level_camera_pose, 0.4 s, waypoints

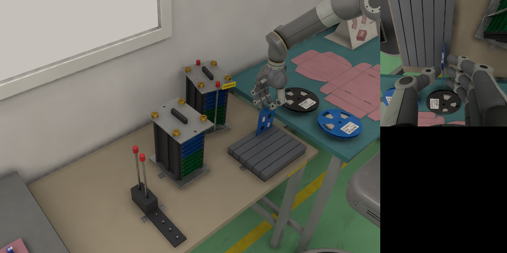R 324 887 1154, 1 100 -1, -64 1 76, 11, tips 0 -18 176, 30 16 178, 0 16 178, -30 16 178. Base. Camera 1826, 1 66 75, 100 -1 0
R581722538501600499436501576011t500500500i500500500m500500500r500500500 B500500500

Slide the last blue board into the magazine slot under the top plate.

R581725538500600500436500577011
